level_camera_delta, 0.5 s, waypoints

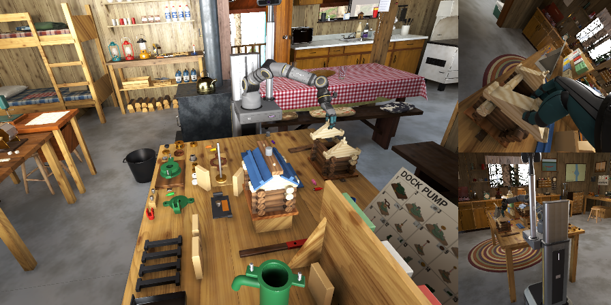R 470 541 1172, 0 100 -1, 13 -1 -99, 22, tips 11 21 104, 17 55 105, 3 56 105. Base. Camera 1545, -3 49 87, 100 6 0

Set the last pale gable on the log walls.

R505517496501504498485t502520494i500487496m500492497
